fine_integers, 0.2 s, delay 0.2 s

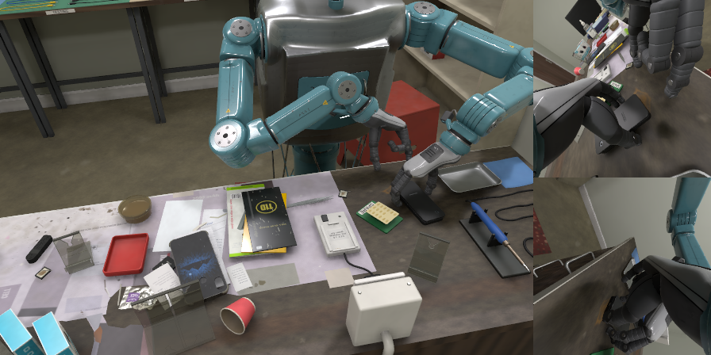R 444 83 53, 47 10 -88, -19 98 1, 47, tips 15 5 124, 15 89 125, 7 44 74. L 527 104 15, 0 -2 -100, -20 98 -2, 70, tips 15 -5 125, 21 -89 125, 4 -89 125. Base. Camera 1172 -288 646, -77 7 -63, 13 99 -5
44412,8286,5296,-2500,26303,785,4720,1512,450,12434,1480,8939,12538,666,4402,7389,52739,10389,1475,-3178,31236,-251,6953,1492,-452,12466,2109,-8890,12503,422,-8920,12534,0,0,0

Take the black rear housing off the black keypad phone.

45856,8683,5131,-2500,26297,790,4338,1512,950,12434,1480,8489,12539,669,4401,7377,52669,10531,1456,-3177,31226,-303,7041,1552,-399,12480,2105,-8896,12499,423,-8973,12534,-9,-5,1
